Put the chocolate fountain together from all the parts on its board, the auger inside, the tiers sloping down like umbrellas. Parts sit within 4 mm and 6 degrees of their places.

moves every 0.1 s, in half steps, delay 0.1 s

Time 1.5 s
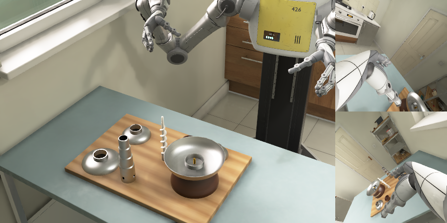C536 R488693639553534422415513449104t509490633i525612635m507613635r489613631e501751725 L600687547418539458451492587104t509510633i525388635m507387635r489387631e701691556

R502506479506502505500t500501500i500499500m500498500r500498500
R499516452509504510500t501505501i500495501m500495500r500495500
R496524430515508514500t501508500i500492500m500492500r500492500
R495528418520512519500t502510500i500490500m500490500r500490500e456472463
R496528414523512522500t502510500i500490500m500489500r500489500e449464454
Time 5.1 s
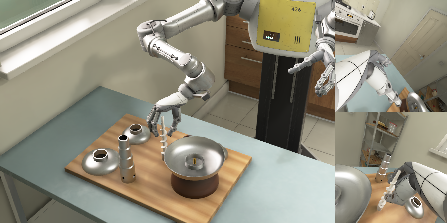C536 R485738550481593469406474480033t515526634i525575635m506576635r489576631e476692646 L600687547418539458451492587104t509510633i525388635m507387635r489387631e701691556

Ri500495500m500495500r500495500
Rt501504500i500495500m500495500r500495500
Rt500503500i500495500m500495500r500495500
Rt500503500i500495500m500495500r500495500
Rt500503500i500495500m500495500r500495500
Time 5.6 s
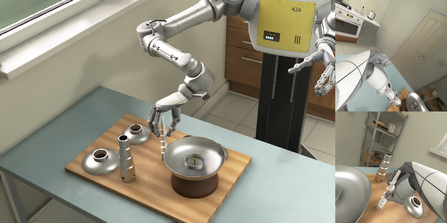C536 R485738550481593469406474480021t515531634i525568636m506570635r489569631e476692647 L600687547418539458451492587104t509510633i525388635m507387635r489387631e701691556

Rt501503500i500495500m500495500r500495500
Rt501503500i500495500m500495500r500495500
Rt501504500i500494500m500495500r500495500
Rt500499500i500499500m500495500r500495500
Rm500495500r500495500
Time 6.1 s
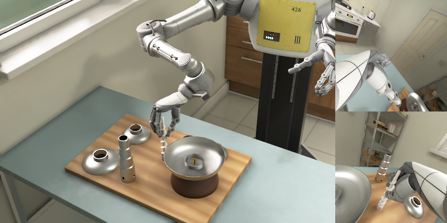C536 R485738550481593469406474480010t516534634i525561636m506561635r489560631e476692647 L600687547418539458451492587104t509510633i525388635m507387635r489387631e701691556

Rm500495500r500496500
Rt501508499i499495499m500499499r500496500
Rt501513497i499492498m500498498
Rt501509498i499494498m500499498
Rt501509498i499494498m500497498
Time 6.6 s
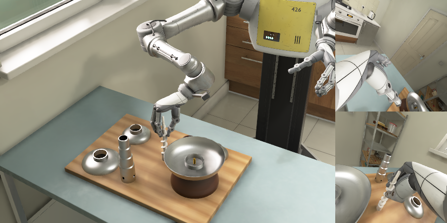C536 R485738550481593469406474480009t516535634i525560636m506559636r489555632e476692647 L600687547418539458451492587104t509510633i525388635m507387635r489387631e701691556

Rt501510497i499493497
Rt501511497m500496498
Rt501511497
Rt501511497
Rt501512497
Rt501512497
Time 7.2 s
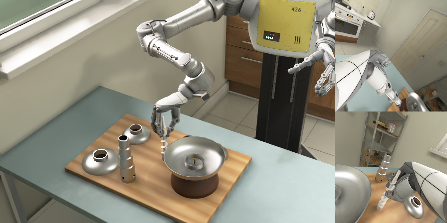C536 R485738550480593469406474480007t516536634i525559635m507560636r489554631e476692647 L600687547418539458451492587104t509510633i525388635m507387635r489387631e701691556

Rt501512496i498493498
R503496503t501512496
Rt501513496
Rt501513496i499492497
Rt501513496
Rt501514496m499495498
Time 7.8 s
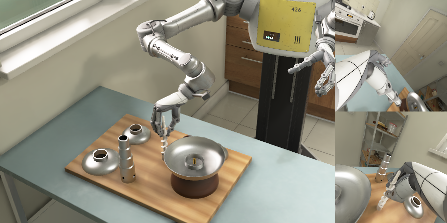C536 R486738550480593469406474480007t516536634i525559635m507560635r489554631e476692647 L600687547418539458451492587104t509510633i525388635m507387635r489387631e701691556

R501488502t501514496i498492497
R501470502t501515496e500466492
R501452502t501515496i498491497e497438490
R501440502t501515496e498434492
R502430501t501515495e500444494
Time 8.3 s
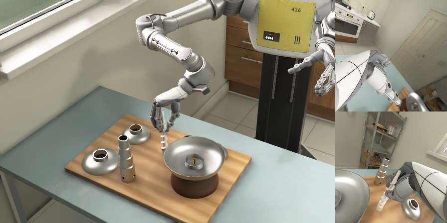C536 R486729550480593469406473480007t516536634i525559636m506559636r489554631e475682646 L600687547418539458451492587104t509510633i525388635m507387635r489387631e701691556

R505414496t501515495e503454489
R514404485t501515495e514442477
R528402473t501515495e525430465
R540414459t500515495e537446449
R553430445t500515495e552444437
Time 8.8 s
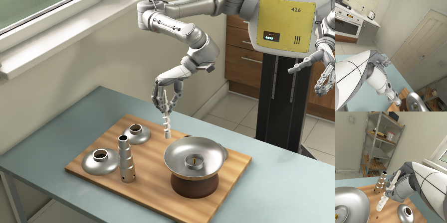C536 R491706544481593469406474480007t516536634i525559636m506559636r489554631e480666639 L600687547418539458451492587104t509510633i525388635m507387635r489387631e701691556

R561454436501500502500t500515495
R566478433t500515496
R564504433500500500500t500515496i498490496e571486429
R557528439t500515495e567498437
R543536456t500515495
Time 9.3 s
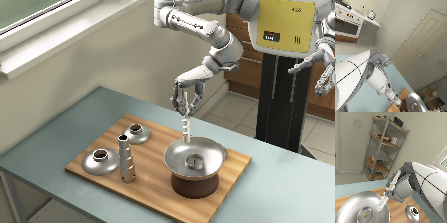C536 R506701527480593470406474480007t516536634i525559635m506559635r489554631e494659624 L600687547418539458451492587104t509510633i525388635m507387635r489387631e701691556

R527538471t500515495m500496498
R513530486t500515495
R506522498t500515495i498491497
R501512504t500515495
Rt500515495
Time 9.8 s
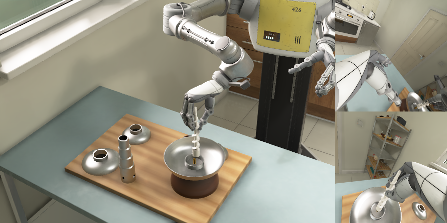C536 R512710521480593470406474480007t516536634i525559635m506559635r489554631e502662616 L600687547418539458451492587104t509510633i525388635m507387635r489387631e701690556

R499500502t500515495i498490496
Rt500515495
Rt500515495m500497498
Rt500515495
Rt499515496
R497498505t499515496
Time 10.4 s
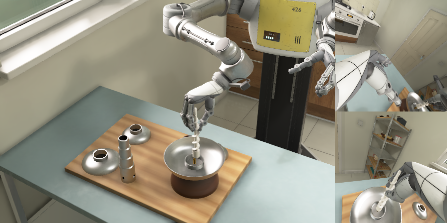C536 R512710521480593470406474480007t516536634i525559635m506559635r489554631e502663616 L600687547418539458451492587104t509510633i525388635m507387635r489387631e701690556

Rt499515496
Rt499515495
Rt499515495
Rt499515495
Rt499515495
R496504501t499515495
R494508502t499515495
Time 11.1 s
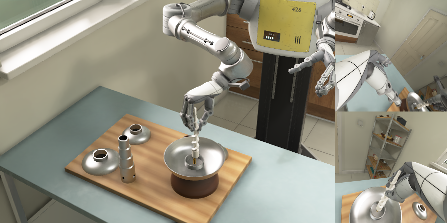C536 R511710521480593470406474480007t516536634i525559635m506559635r489554631e502663617 L600687547418539458451492587104t509510633i525388635m507387635r489387631e701690556

R496510501t499515496
R499510502t499515496
R501510502t499515496
R501508504t499515495
R499504504t499515495
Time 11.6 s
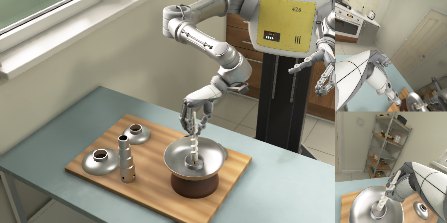C536 R511714520480593470406474480007t516536634i525559635m506559635r489554631e501665616 L600687547418539458451492587104t509510633i525388635m507387635r489387631e701690556

Rt498515495
Rt498515495
Rt498515495
R501500502t498515495
R499506502t498515495
R499514502t498515495
R499518502t498515496m500497499
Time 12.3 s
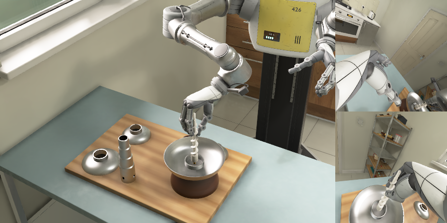C536 R510716520480593470406474480007t516536634i525559635m506559635r489554631e501666616 L600687547418539458451492587104t509510633i525388635m507387635r489387631e701690556

R499516502t498511497i499493498m500498499
R499508502t499504499i500498499m500499500
Rt500500499i499500500m500501500
Rt500499500i499500500r500501500
Ri500501500m500502500r500502500
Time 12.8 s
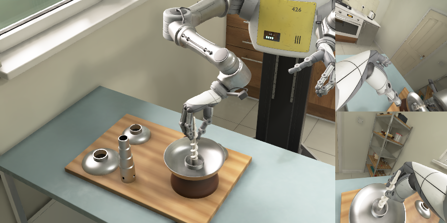C536 R511718520480593470406474480009t516534634i525560636m506560635r489554631e501667616 L600687547418539458451492587104t509510633i525388635m507387635r489387631e701690556

Rt500499500
Rt500498500i500503500m500504500r500504500
Rt499494500i500509500m500509500r500508500
Rt499493500i500514499m500511500r500512500
Rt499495500i500510500r500514500
Rt500499500i500504500
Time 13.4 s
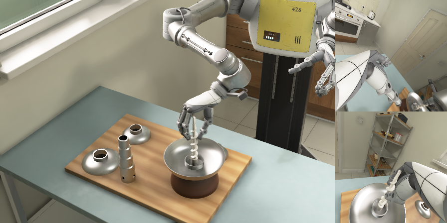C536 R510719520480593470406474480027t515528634i525571635m506571635r489565631e501667616 L600687547418539458451492587104t509510633i525388635m507387635r489387631e701690556

Rt500501500
R500496506t500501500i500501500m500502500r500503500
R496484522t499496500i500504500m500505500r500506500
R490470538i500505500
R484464546
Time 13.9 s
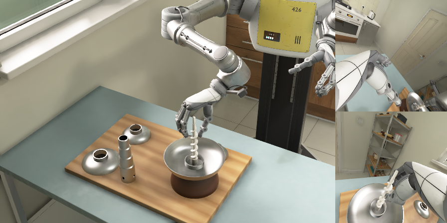C536 R510717523480593470406473480034t515526634i525576635m506576635r489576631e500666617 L600687547418539458451492587104t509510633i525388635m507387635r489387631e701690556

R474464545501500496500
R449468538500500492500
R424472531499500488500
R404478520496500487500
R395482510496500485500t500499500i500501500m500502500r500501500
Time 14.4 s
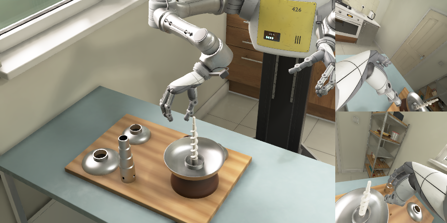C536 R494708533487594468404480480038t514524634i525578635m506578635r489579631e486661632 L600687547418539458451492587104t509510633i525388635m507387635r489387631e701690556

R390488503495500483500t499495500i500504500m500505500r500505500e463518544
R389494499495498483500t499493500i500507500m500508500r500508500
R391502497494498485500t499494500r500506500
R394508494494500485500
R406518492494500487500
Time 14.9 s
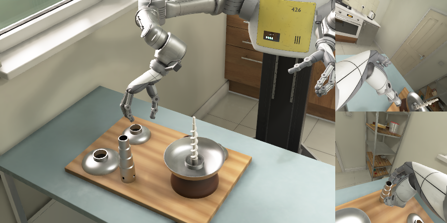C536 R467707532501594465402493480052t513517634i525585635m506586636r489586631e479664641 L600687547418539458451492587104t509510633i525388635m507387635r489387631e701691556

R424526491495500491500t500499500
R452532491496500493500
R479530492
R495520497
R502504501498500501500
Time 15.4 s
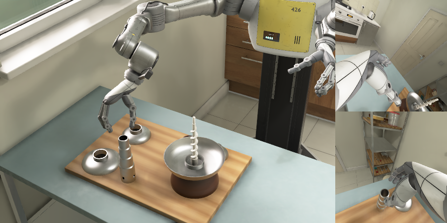C536 R453715529508592463402500480053t513516634i525585635m506586636r489586631e478670642 L600687547418539458451492587104t509510633i525388635m507387635r489387631e701691556

R503498503
hold
hold
hold
R502498499
R504498499
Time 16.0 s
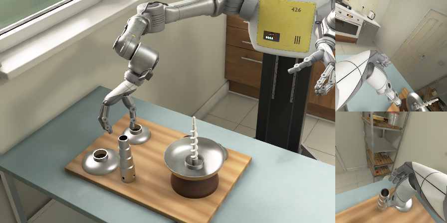C536 R453715529508592462402500480053t513516634i525585635m506586636r489586631e478671642 L600687547418539458451492587104t509510633i525388635m507387635r489387631e701691556

hold
hold
hold
R502514501
R503532497t500502500i500498500m500498500r500498500
R505542494t500504500m500499500
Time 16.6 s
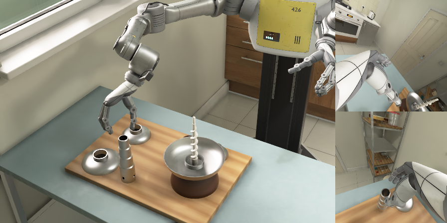C536 R453716529508592462402500480053t513516634i525585635m506586636r489586631e478671642 L600687547418539458451492587104t509510633i525388635m507387635r489387631e701691556

R505542494498500501500t501509499i500495500m500497499r500494500
R503534495t500502500i500498500m500497500r500498500
R503524497t500503500i500495500m500495500r500495500
R502512501t500503500i500495500m500496500r500495500
Rm500495500r500495500
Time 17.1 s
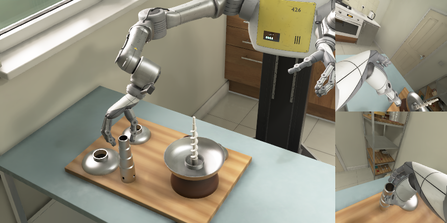C536 R454727527508592462402500480042t514522634i525580635m506581635r489580631e479677640 L600687547418539458451492587104t509510633i525388635m507387635r489387631e701691556

R502498501t501504500i500495500m500495500r500495500
Ri500495500m500495500r500495500
Rt500503500i500495500m500495500r500495500
Rt501504500i500495500m500495500r500495500
Rt500499500i500498500m500495500r500495500
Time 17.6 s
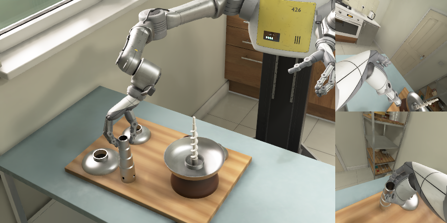C536 R454727527508592461402500480031t514526634i525573635m506574635r489573631e479677640 L600687547418539458451492587104t509510633i525388635m507387635r489387631e701691556

Ri500501500m500495500r500495500
Rt501507499i499496499m500499499
Rt502517497i499492498m500498499
Rt502518496i499491498
Rt501515496m500496498
